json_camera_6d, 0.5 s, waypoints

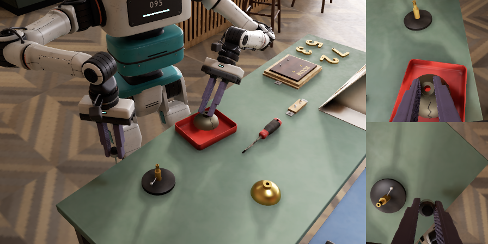R -184 81 1004, 2 78 63, -98 -11 17, 25. L 76 -35 1223, -37 93 4, -82 -35 46, 23. Base. Camera 1677, -1 -78 -63
{"right": {"position": [-0.184, 0.081, 1.004], "rotation": [-0.200, 0.616, -0.762, -0.980, -0.112, 0.167], "gripper": 0.025}, "left": {"position": [0.076, -0.035, 1.223], "rotation": [-0.440, -0.140, -0.887, -0.817, -0.349, 0.460], "gripper": 0.023}, "base": [0.000, 0.000, 0.000]}

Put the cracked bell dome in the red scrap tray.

{"right": {"position": [-0.184, 0.081, 1.004], "rotation": [-0.200, 0.616, -0.762, -0.980, -0.111, 0.167], "gripper": 0.000}, "left": {"position": [0.077, -0.009, 1.244], "rotation": [-0.439, -0.140, -0.888, -0.818, -0.348, 0.459], "gripper": 0.000}, "base": [0.000, 0.000, 0.000]}
